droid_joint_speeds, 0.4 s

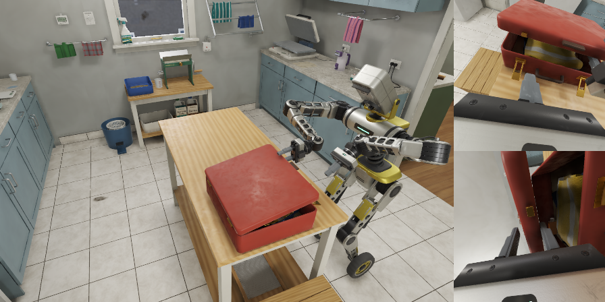R joints 96 24 -104 111 9 -87 12, 575 -54 1046, 99 -4 -14, -14 0 -99, 42. L joints 129 39 -118 139 52 -77 -72, 441 130 1036, 82 1 -57, 1 -100 0, 0. Torso joints 360. Base. Camera 1261 830 1818, -34 -76 -56, -91 42 -1

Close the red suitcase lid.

[-0.14, -0.02, -0.07, 0.01, -0.12, -0.05, 0.08, 0.59, 0.00, 0.00, 0.00, 0.00, 0.00, 0.00, 0.00, 1.00, 0.000, 0.000, 0.000, 0.000]
